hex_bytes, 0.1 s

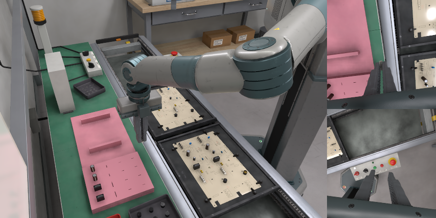R 53 376 1290, 0 100 0, 4 0 100, 36. L -68 611 624, 0 100 0, 91 0 41, 7. Base. Camera 662, 1 62 79, 100 -1 0

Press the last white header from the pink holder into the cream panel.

801804801800800800B7F8E08C2815800800800FFF800800800
